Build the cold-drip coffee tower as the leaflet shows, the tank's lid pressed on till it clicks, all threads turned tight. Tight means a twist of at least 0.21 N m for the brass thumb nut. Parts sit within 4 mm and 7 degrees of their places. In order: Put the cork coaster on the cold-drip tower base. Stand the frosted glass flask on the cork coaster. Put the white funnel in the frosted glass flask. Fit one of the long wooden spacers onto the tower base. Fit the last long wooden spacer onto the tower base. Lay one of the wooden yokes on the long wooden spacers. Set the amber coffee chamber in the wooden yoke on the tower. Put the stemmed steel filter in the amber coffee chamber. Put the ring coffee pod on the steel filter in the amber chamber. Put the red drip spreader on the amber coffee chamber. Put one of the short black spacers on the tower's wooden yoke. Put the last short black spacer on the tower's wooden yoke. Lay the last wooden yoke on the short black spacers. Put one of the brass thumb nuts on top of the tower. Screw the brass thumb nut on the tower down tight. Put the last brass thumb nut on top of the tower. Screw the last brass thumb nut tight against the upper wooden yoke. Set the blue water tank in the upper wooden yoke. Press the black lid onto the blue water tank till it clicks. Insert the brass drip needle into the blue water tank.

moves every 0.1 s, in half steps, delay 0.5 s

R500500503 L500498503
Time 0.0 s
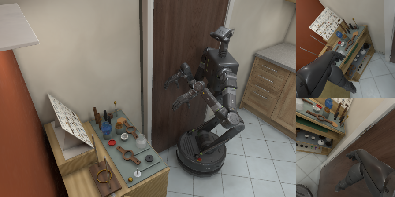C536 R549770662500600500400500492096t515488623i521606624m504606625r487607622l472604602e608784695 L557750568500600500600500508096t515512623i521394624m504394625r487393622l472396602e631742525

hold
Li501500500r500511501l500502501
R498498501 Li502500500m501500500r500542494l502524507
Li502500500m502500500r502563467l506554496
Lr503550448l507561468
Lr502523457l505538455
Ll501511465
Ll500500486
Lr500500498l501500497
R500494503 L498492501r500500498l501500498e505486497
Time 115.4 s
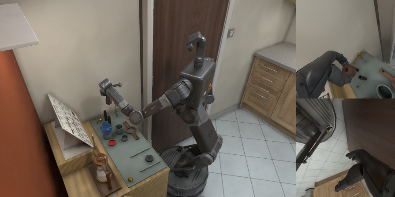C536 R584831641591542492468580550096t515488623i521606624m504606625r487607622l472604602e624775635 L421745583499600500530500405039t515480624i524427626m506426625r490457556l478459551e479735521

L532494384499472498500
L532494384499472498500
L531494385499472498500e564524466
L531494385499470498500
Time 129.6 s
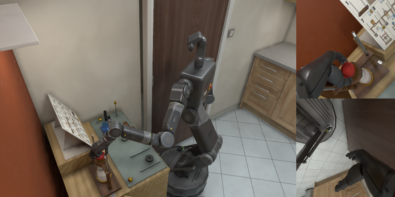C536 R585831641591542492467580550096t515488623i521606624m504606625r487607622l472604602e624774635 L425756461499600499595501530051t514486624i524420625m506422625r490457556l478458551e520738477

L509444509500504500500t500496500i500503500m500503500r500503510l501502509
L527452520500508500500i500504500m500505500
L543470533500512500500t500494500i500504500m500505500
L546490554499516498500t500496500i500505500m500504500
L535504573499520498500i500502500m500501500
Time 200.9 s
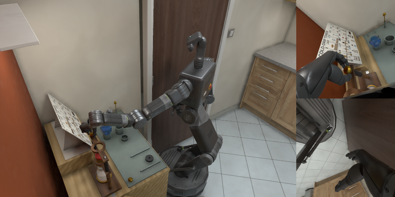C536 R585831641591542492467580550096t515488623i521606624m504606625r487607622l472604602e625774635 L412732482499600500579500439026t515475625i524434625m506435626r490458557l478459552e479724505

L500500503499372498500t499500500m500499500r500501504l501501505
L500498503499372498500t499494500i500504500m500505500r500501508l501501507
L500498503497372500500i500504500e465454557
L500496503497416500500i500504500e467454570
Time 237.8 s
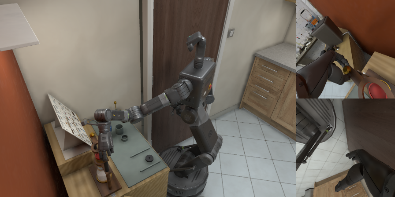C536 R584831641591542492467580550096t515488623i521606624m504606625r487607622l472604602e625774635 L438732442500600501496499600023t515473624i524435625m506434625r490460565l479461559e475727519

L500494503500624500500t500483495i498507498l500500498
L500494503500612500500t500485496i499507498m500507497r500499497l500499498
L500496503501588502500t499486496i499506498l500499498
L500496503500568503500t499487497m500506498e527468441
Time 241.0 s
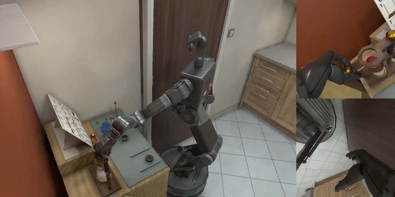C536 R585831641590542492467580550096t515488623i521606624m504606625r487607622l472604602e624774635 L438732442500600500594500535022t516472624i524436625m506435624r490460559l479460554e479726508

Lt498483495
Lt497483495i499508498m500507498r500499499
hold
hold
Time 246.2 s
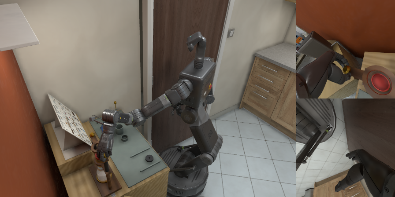C536 R585831641591542492467580550096t515488623i521606624m504606625r487607622l472604602e625775635 L438733442500600501534499594022t516471624i524435625m506434625r490460563l479461557e478732517

L500496503501596502500t498487496i499504498l500499498
L500496503501578502500e528458436
L498496501500568500500t498488497i499504499m500503499r499499499e540464432
L500496503500516500500t499495499i500502500m500501500e530502464
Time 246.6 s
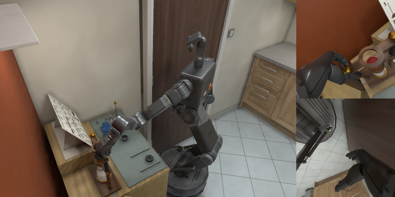C536 R585831641591542492467580550096t515488623i521606624m504606625r487607622l472604602e625775635 L438733442501600500592499539022t517472624i524436625m506435625r490460560l479460554e481729507

L500496503500446500500t500500501i500500501m500499500r500500501l500501501
L498498504500394500500t500502500i500499500m500499500
L498498504502376499500t500501500m500498500
L499498506502374499500t501501499i500498499m500497500
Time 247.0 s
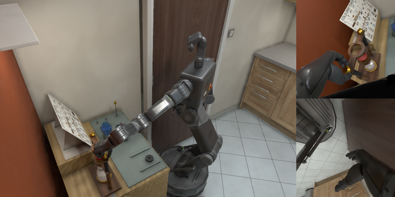C536 R585831641591542492467580550096t515488623i521606624m504606625r487607622l472604602e624775635 L438733441500600500596500473023t517472624i524435625m506435624r490459557l479459552e485721494

L499498506502372499500i500498500m500499500
L499500506500374500500
L500500503499374498500t500501500i500499500r500501501l501500501
L500498503499374498500t499501500i500499500m500499500r500500503l500500502
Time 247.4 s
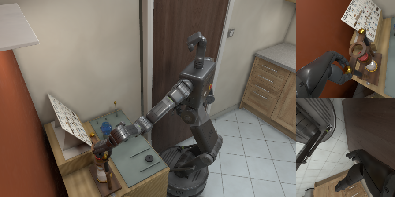C536 R585831641591542492467580550096t515488623i521606624m504606625r487607622l472604602e624774635 L438732441500600499600500492026t517475625i524433626m506434624r490459557l478460552e488726494

L500498503499374498500t498499500i500501500m501499501r500501508l500501506
L498498504499372498500t498495500i500504500m501503501l500501506
L500498503499376498500i500505500e453426526
L500496503499442498500t499496500m500504500e463450534
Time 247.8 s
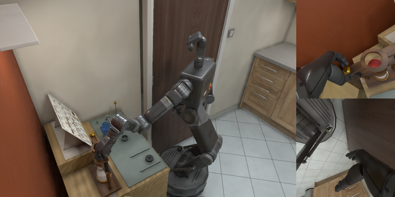C536 R585831641591542492467580550096t515488623i521606624m504606625r487607622l472604602e624774635 L438732441500600501573500568029t517475624i524431625m506432624r490459558l478460552e485735507

L498496504500532500500t501494499m500501499
L500498503500598500500t502488496i499505498m499505497r500500498l501499498
L501498502498622501500t502486496i499506498m500507497r500500497
L501496502498626501500t501486496l501500497
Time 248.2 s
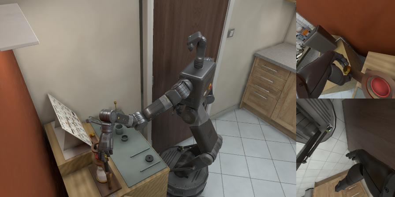C536 R585831641591542492467580550096t515488623i521606624m504606625r487607622l472604602e625774635 L438733442500600501498499600028t516475624i524432625m506432625r490460564l478461558e480732512

L501496502498624501500t501484495i499507498m500508497r500500497l500500498
L500496503498624501500t500483495r500500497l500500498
L500496503498626501500t500481495i498509498m500509497r500500497l500500498
L498496501498626501500r500500497l500499498
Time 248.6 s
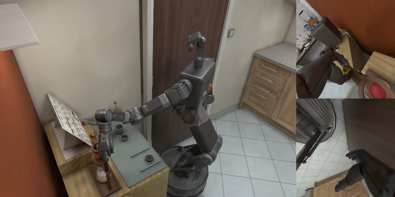C536 R585831641591542492467580550096t515488623i521606624m504606625r487607622l472604602e625775635 L438733442500600501499499600023t515472624i524435625m506434625r490460565l479461559e476729517

L498496501500626500500
L500496503500608500500t499483495i499507498m500506498r500499498l500499498e531456416
L500496503501586502500t499485496i499505498m500505498r499499498l500499498
L500496503501570502500t498487496i499504498m500504498
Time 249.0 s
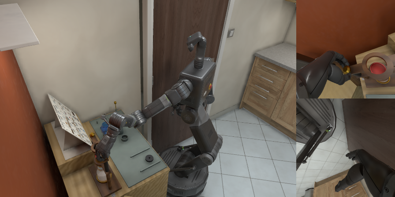C536 R585831641591542492467580550096t515488623i521606624m504606625r487607622l472604602e625775635 L438733442500600501573499569022t516472624i524435625m506435625r491460561l479460556e479731513

L500496503500564500500t498488497i499504499m500504499r500499499l500499498e535464438
L500496503500544500500t498489497e534478448
L500496503500522500500t498487497i499505499r500499499
Lt497488497m500505498r499499499
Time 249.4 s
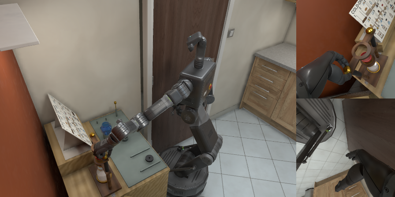C536 R585831641591542492467580550096t515488623i521606624m504606625r487607622l472604602e625774635 L438733442500600500600500495022t516473624i524436625m506435625r491460559l479459553e483724498

Lt497489497r499499499
Lt497490497i500505499m500504498r500498499
L498498501500482497500t498494498i500503499m500502499r500499500
L498498501500438497500t500499500i499500500m500501500r500501500
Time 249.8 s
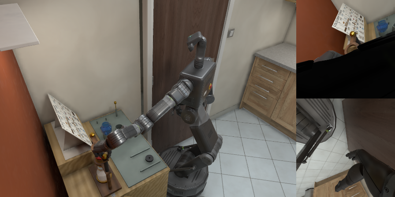C536 R585831641591542492467580550096t515488623i521606624m504606625r487607622l472604602e624774635 L438733441500600500589500454023t516472624i524435625m506435625r490459557l478458551e489718488

L500498503500398497500t501500500i499499500m500499500
L499498506500378500500t501501500i499498500m500498500
L499498506502374499500t501501500i500498500m500497500
L499500506502374499500t501502500i500497500m500497500
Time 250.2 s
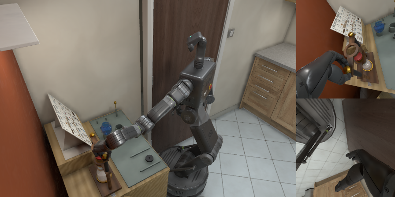C536 R585831641591542492467580550096t515488623i521606624m504606625r487607622l472604602e624774635 L438733442499600500588501452023t515473624i524435625m506435625r490458556l478458551e490718487

L500500503500372497500m500497500
L500500503499372498500r500500501l500500501
L500498503499372498500r500500503l500501501
L498498504499374498500t499500500r500501503l501502505
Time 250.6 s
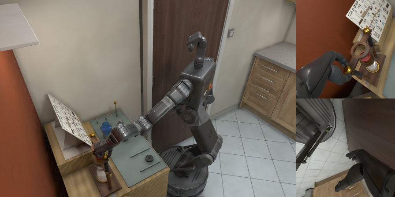C536 R585831641591542492467580550096t515488623i521606624m504606625r487607622l472604602e624774635 L438732441500600500600500504027t515475625i523434625m507434625r490458556l478458551e487728496

L498498504499374498500t499494500i500505500m500505500r500501509l501503508
L500498503499374498500e457438523
L500496503499408498500m500505500e456434531
L500496503499494498500t501494498i500502499m500502499r500500501
